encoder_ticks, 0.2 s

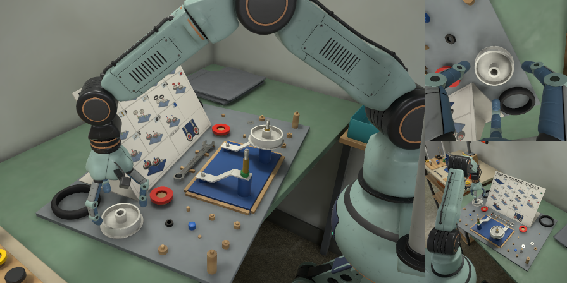R joints -29 40 78 -6 53 5, 501 285 74, 0 0 -100, 89 46 0, 101, tips 0 -59 147, 51 29 147, -51 29 147. Torso joints 240. Base. Camera 35 789 644, 35 -77 -53, -91 -42 0
1720,2506,2939,1981,2653,2100,101,0,-59,147,51,29,147,-51,29,147,240,0,0,2048

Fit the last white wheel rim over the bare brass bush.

1720,2507,2944,1981,2647,2101,102,0,-59,147,51,29,147,-51,29,147,240,0,0,2048
